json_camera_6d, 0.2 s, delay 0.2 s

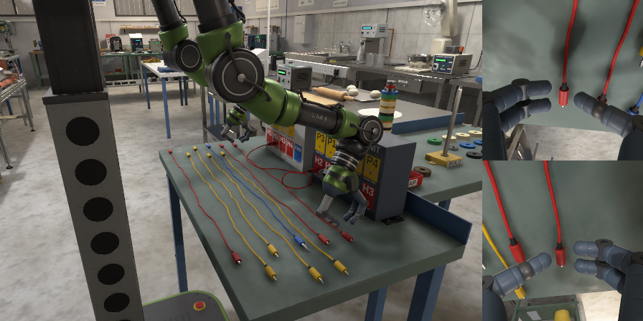R 251 158 806, 13 96 23, 91 -21 36, 24, tips 0 -21 130, 12 20 130, -12 20 131. L -18 -80 1405, 0 84 54, -94 19 -29, 24, tips 0 21 130, 12 -20 131, -12 -20 131. Base. Camera 1280, -1 -93 -37
{"right": {"position": [0.251, 0.158, 0.806], "rotation": [-0.397, -0.164, 0.903, 0.908, -0.212, 0.361], "gripper": 0.024, "thumb": [0.000, -0.021, 0.130], "index": [0.012, 0.020, 0.130], "middle": [-0.012, 0.020, 0.131]}, "left": {"position": [-0.018, -0.080, 1.405], "rotation": [0.348, 0.504, -0.790, -0.937, 0.189, -0.293], "gripper": 0.024, "thumb": [0.000, 0.021, 0.130], "index": [0.012, -0.020, 0.131], "middle": [-0.012, -0.020, 0.131]}, "base": [0.000, 0.000, 0.000]}

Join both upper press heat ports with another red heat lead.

{"right": {"position": [0.252, 0.161, 0.805], "rotation": [-0.380, -0.170, 0.909, 0.916, -0.207, 0.344], "gripper": 0.024, "thumb": [0.000, -0.021, 0.129], "index": [0.012, 0.020, 0.131], "middle": [-0.012, 0.021, 0.131]}, "left": {"position": [-0.019, -0.079, 1.408], "rotation": [0.365, 0.502, -0.784, -0.931, 0.194, -0.309], "gripper": 0.024, "thumb": [0.000, 0.021, 0.130], "index": [0.012, -0.021, 0.130], "middle": [-0.012, -0.020, 0.131]}, "base": [0.000, 0.000, 0.000]}
